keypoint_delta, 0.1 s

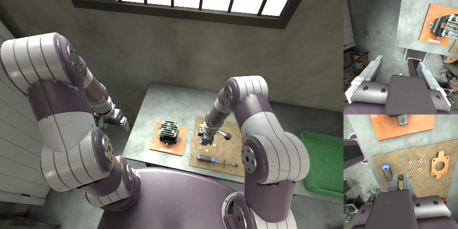R 175 797 350, -1 100 0, 20 0 98, 16. L -250 632 346, 0 100 0, 98 0 -21, 94. Base. Camera 1721, 0 84 55, 100 0 0

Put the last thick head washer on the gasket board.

R543532489505499516499499486 L500500500500500500500500500 B500500500
